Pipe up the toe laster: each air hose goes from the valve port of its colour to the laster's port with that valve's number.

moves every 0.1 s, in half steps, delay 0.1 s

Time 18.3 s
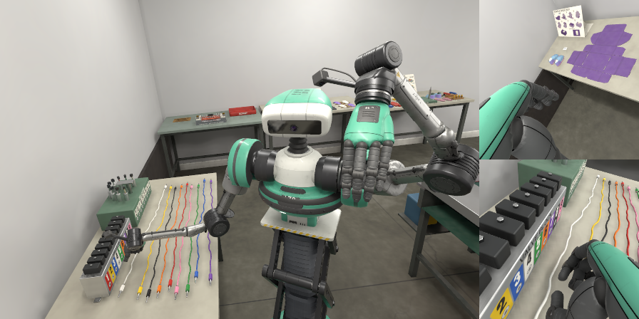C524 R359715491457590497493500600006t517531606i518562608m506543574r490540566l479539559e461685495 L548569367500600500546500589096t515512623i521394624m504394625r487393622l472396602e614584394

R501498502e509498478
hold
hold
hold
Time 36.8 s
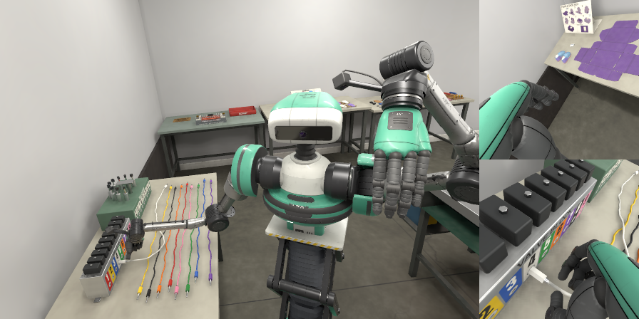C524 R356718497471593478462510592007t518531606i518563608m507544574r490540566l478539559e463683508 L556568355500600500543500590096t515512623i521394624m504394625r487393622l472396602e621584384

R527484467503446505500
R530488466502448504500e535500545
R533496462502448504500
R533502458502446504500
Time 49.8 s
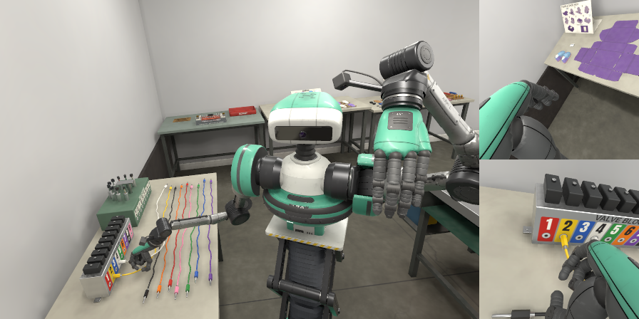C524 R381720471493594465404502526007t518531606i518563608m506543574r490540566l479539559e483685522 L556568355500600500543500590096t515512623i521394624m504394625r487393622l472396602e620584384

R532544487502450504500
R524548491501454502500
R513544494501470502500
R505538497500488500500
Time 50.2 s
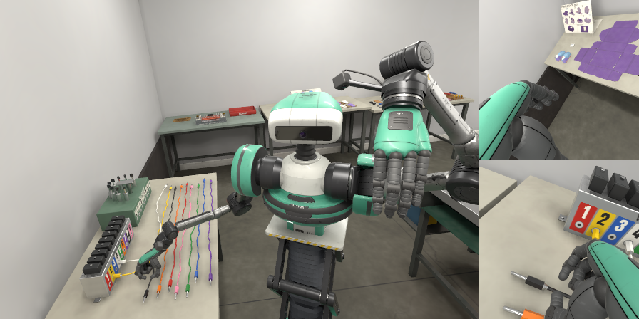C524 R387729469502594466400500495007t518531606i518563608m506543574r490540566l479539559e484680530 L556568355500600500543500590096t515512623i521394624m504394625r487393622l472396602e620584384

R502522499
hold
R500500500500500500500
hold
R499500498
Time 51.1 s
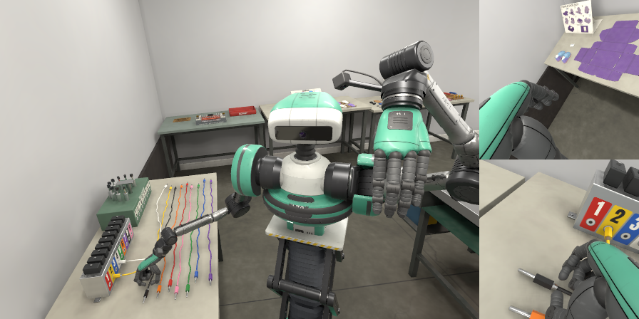C524 R385734464502594466400500496007t518531606i518563608m506543574r490540566l479539559e481683525 L556568355500600500543500590096t515512623i521394624m504394625r487393622l472396602e620584384

R490522478
R496522491
R493514499
R487504502
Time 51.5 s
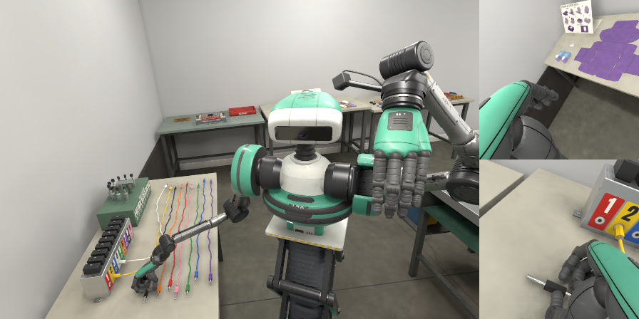C524 R383738461501594466400500498007t518531606i518563608m506543574r490540566l479539559e480684521 L556568355500600500543500590096t515512623i521394624m504394625r487393622l472396602e620584384

R483500501
R484500503
R493502514500504500500
R500504524500508500500
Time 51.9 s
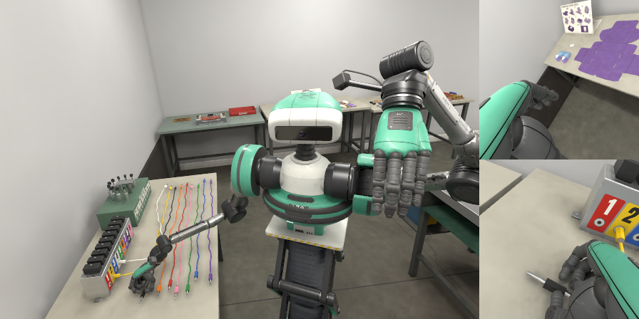C524 R380738462501594466400500499007t518531606i518563608m506543574r490540566l479539559e478684521 L555568355500600500543500590096t515512623i521394624m504394625r487393622l472396602e620584384

R504512522e511498508
R504516513500504500500e505498506
R503512505
hold
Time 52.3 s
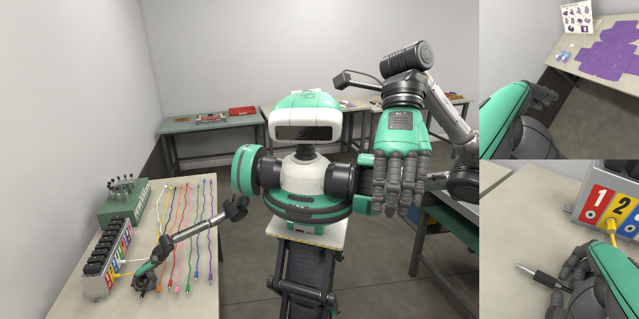C524 R380740466499594465400500503007t518531606i518563607m506543574r490540566l479539559e479684522 L556568355500600500543500590096t515512623i521394624m504394625r487393622l472396602e621584384

Rt500501500i500498500
Rt500505498i501495498m500500497r500501498l500500498
R501506502500500500500t501510496i502490496r500500497l501500497
Rt502519490i504483490m500500497
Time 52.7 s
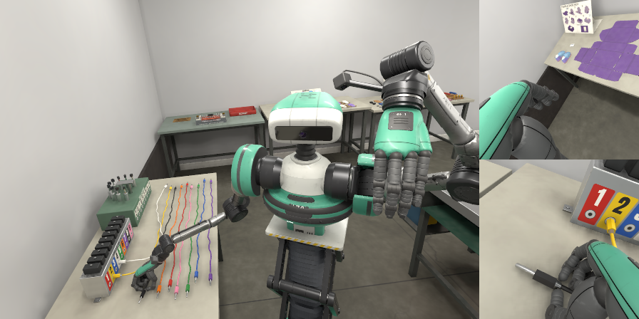C524 R380741466499594466400500503000t518536604i519558605m506543572r490541564l479539558e479684522 L556568355500600500543500590096t515512623i521394624m504394625r487393622l472396602e621584384

R502500499t503524485i505478485m500500497r500500497l501501497
R502492499t502519489i504483489m500500497r500500497
R500482500t502515492i503486493m500500497l500500498
R499466498t501511494i502488494m500500497r500500497l500500498
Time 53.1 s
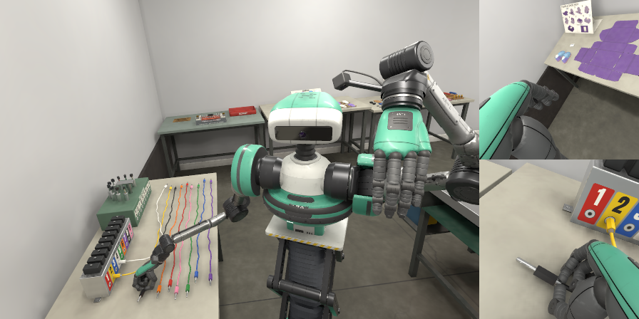C524 R381739466499594466400500503000t518540604i519556606m506543568r490540561l479540555e480684522 L556568355500600500543500590096t515512623i521394624m504394625r487393622l472396602e620584384

R500456500t501509495i502489495m500500497l500500498
R500452500t501510494m500500497r500501497l500501498
R500458500
R500474500t501512494i500488494m500501498r500501498l500501498
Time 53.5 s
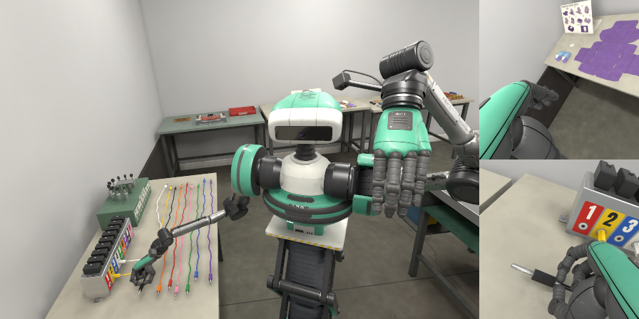C524 R381730466499594466400500503000t518539605i521556607m506543565r490541558l479540552e479683524 L556568355500600500543500590096t515512623i521394624m504394625r487393622l472396602e620584384

hold
hold
Ri503487493m500501499r500501499l500501500
R498496501
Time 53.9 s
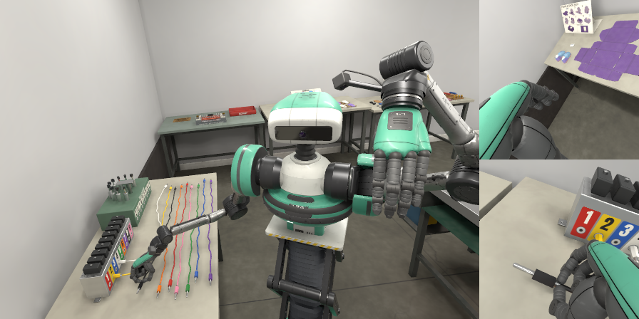C524 R381729466499594466400500503000t517539605i519556607m506544563r490541556l478541551e479683525 L556568355500600500543500590096t515512623i521394624m504394625r487393622l472396602e620584384

R496474502500508500500
R491450504499518498500
R489434514498528496500
R485428525498534496500
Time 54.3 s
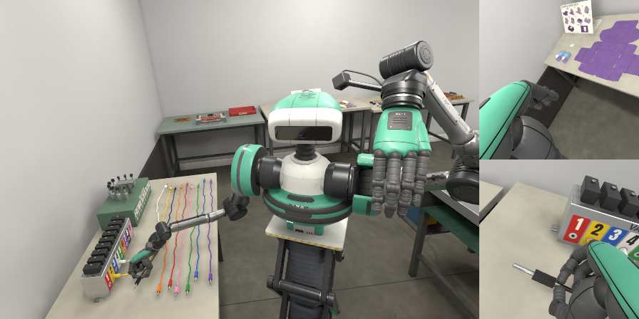C524 R379719467496594465401501515000t517539606i519556608m506545563r490542556l478542551e479683523 L556568355500600500543500590096t515512623i521394624m504394625r487393622l472396602e620584384

R486432536498536496500t502515491i503486491r499501500
R487442546498538496500t503518489i504483489
R487454555498538496500t503520487i504481487
R485464562500536496500t504522484i505479484
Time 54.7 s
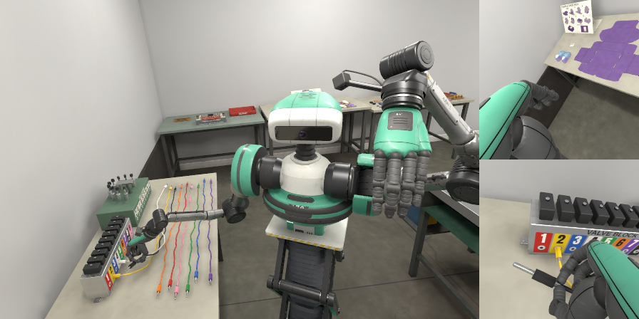C524 R375707477488593466409504542000t517539606i519556607m506545563r490543556l478542551e477684520 L556568355500600500543500590096t515512623i521394624m504394625r487393622l472396602e620584384

R484472570501536497500t505525482i506477482e489496501
R485482576499536498500t504522484i505479484e493496503
R487494579498536496500t503519488i504482488m500500499r500501499l500500499e496498500
R486500582498536496500t502515491i503486491r500501498e495498498
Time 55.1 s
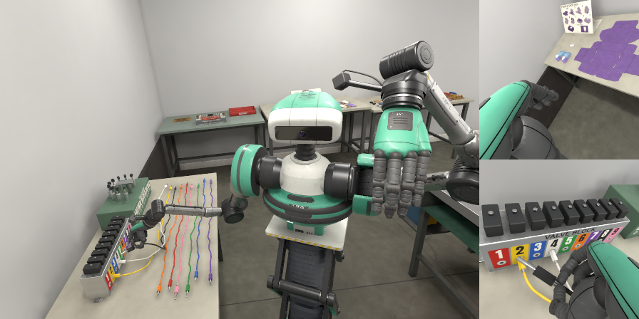C524 R372702493481593469424507565000t517540605i519555607m506545562r490543556l478542551e476684520 L556568355500600500543500590096t515512623i521394624m504394625r487393622l472396602e621584384

R485506585500536496500t502513493i502487493r500501499e493498499
R486514587500536496500t502513492i503487492e493498499
R488522586499538498500e493498499
R487526584499538498500m500500501
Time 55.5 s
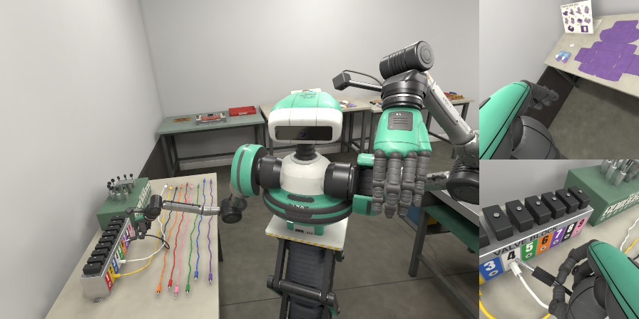C524 R368705512476593474445509583000t517539606i519555608m506545562r490544555l478542550e475683519 L556568355500600500543500590096t515512623i521394624m504394625r487393622l472396602e621584384

R486532582500536496500
R484538578500536496500t502515491i503486491l501500501
R486542573499536498500t503518488i504483488
R485546567499536498500t504520486i505481486
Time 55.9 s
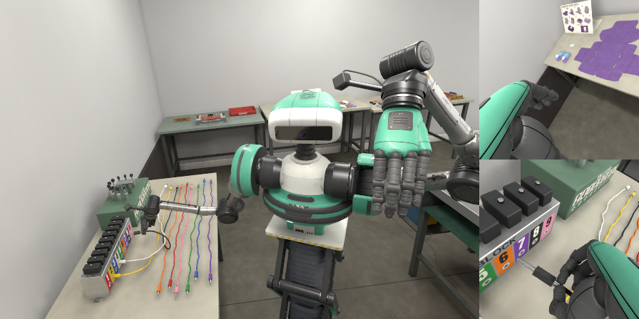C524 R365713530472594480470511595000t517539606i519555608m506545563r490544555l478542551e470683518 L556568355500600500543500590096t515512623i521394624m504394625r487393622l472396602e621584384

R484550559499536498500t504523484i505479484r500499500
R483554552501534497500t505525481i506477481
R480564545501522497500t505527478i506475479
R478572537
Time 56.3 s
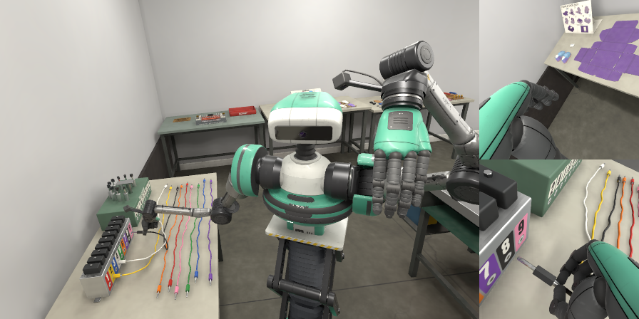C524 R361726542470594486492512599000t517540606i519555608m506545563r490543556l478542551e463680515 L556568355500600500543500590096t515512623i521394624m504394625r487393622l472396602e621584384

R483560524
R489538510501500502500
R496516500
R499504498t505525480i506475480
